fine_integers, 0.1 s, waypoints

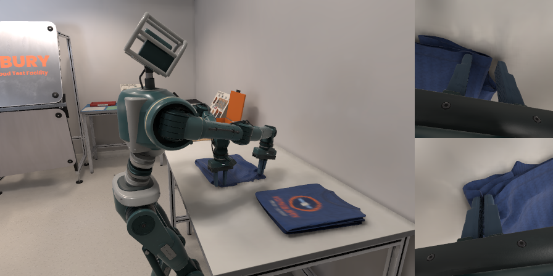R 561 -24 33, -18 -1 -98, -98 9 18, 4. L 324 -33 22, 1 3 -100, -100 1 -1, 33. Base. Camera -201 -1052 581, 39 87 -28, 91 -41 -1
56128,-2408,3327,20166,-22153,-1783,387,32447,-3325,2164,-21880,22145,311,3334,0,0,0

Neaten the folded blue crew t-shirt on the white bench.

56133,-2424,3302,20235,-22191,-1796,602,32503,-3246,2099,-21872,22143,298,3185,0,41,3
